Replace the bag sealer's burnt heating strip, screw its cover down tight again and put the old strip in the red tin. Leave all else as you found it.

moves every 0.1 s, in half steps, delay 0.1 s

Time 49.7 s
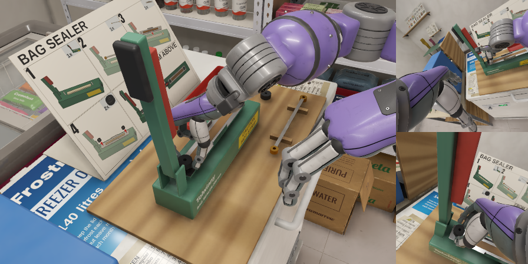C541 R489612361488597479413500550031t514523625i524569625m506567626r490540566e575576406 L536570309500600500599500487096t515512623i521394624m504394625r487393622e562563243

Rm500494500
Ri500496500m500495500
Ri500494500m500494500
Ri500494500m500494500
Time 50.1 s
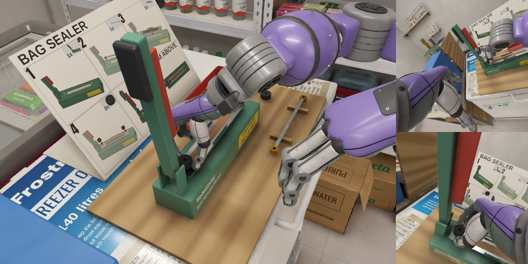C541 R489612361488597479413500550025t514522625i524563625m506560626r490540566e575576406 L536570309500600500599500487096t515512623i521394624m504394625r487393622e562563243

Ri500495500m500500499
Rt501505499i499498499m500498498
Rt501511498i499497499m500495498r500500499
Rt501516497i499495498m499492498r500500497
Rt501512498m499493498
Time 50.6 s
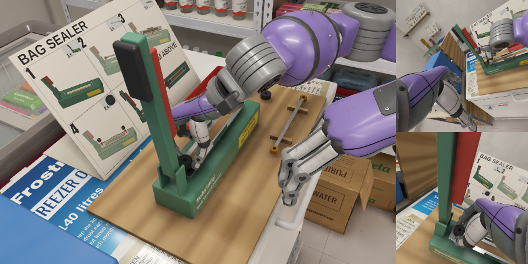C541 R489612361488597479413500550022t514523624i524560626m507559625r490540565e575576406 L536570309500600500599500487096t515512623i521394624m504394625r487393622e562563243

R500500500500498500500r500500497
R500500500500486500500r500500497e503494507
R499500498500472500500
R497498499498464501500r500500497
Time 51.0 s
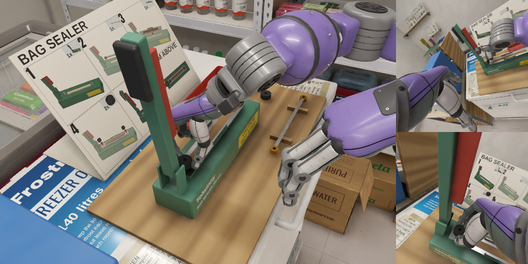C541 R489612361489597479411500546020t514524624i524560626m506558626r490540562e576576407 L536570309500600500599500487096t515512623i521394624m504394625r487393622e562563243

R497498499498462501500
R500500500500464500500t500512497i499494498r500501497
R500498500500466500500
R500498500500478500500t500513497i498493498m500494497
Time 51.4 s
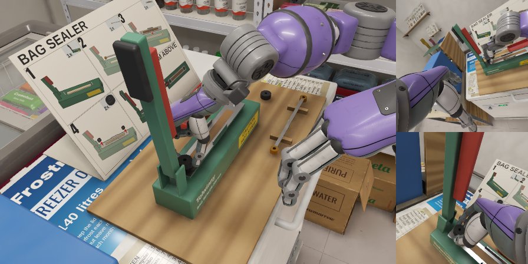C541 R488612361495597476402500520019t515525625i524560626m506558626r490540558e577578410 L536570309500600500599500487096t515512623i521394624m504394625r487393622e562563243

R500496500i498492497m500493496r500501499
R502494499t500514496i498491497
R502494499m500493497r500501499
Rr500501499
hold
